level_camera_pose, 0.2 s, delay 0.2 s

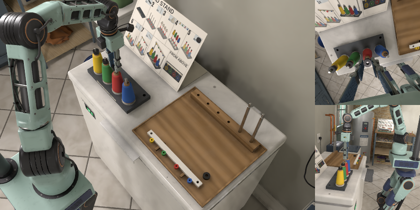R -178 1020 922, 0 100 0, 63 0 -78, 27. Base. Camera 1209, 0 82 58, 100 1 0
R455755480500600500563500422027 B500500500

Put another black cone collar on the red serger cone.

R455760480500600500563500422017
